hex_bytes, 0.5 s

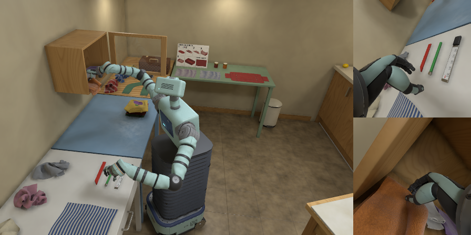R -636 797 1730, -49 87 -1, -86 -47 21, 5, tips 11 33 104, 18 52 106, 3 49 107. L -329 1085 1039, -10 99 9, 76 14 -63, 42, tips 12 -12 104, 18 -67 105, 4 -67 105. Base. Camera 1227, 3 54 84, 100 -5 0

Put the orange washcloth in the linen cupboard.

81F8F58B3828872761FFF8008008008008008007FA7FC7F380080080080080080078C800800800800800800800800800800800800
